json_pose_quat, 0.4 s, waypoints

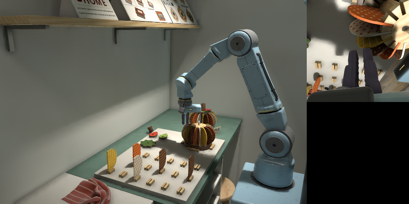R 479 -80 149, -1 0 -100, -91 -42 1, 8. Base. Camera 47 1084 581, 45 -86 -26, -89 -46 0
{"arm": {"position": [0.479, -0.080, 0.149], "rotation": [0.003, 0.843, -0.538, -0.002], "gripper": 0.008}, "base": [0.000, 0.000, 0.000]}

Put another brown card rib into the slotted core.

{"arm": {"position": [0.474, 0.009, 0.148], "rotation": [0.002, 0.993, -0.116, -0.003], "gripper": 0.012}}
